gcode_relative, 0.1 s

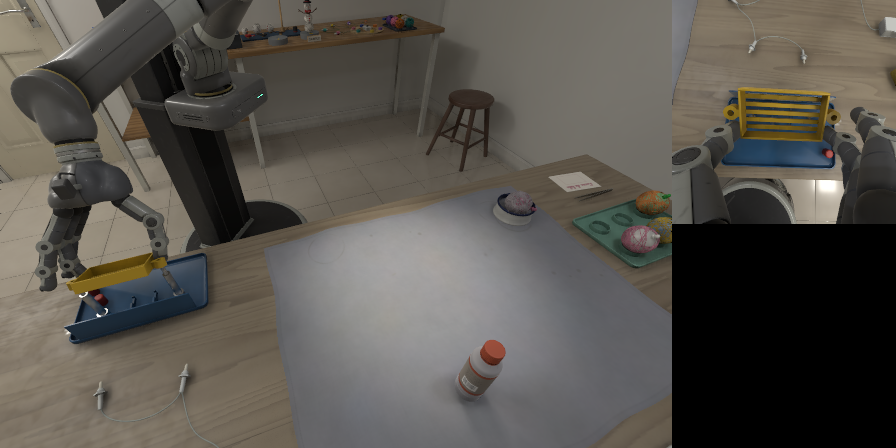R 266 -587 861, 29 -40 -87, -78 -63 2, 104, tips 0 -67 175, 30 95 176, 0 60 178, -30 95 176. Base. Camera 770 -785 1273, -27 68 -68, 94 35 -3

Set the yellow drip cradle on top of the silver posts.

G91 G1 X0.7 Y-0.8 Z0.3 A1.2 B1.0 C0.0 S89.2
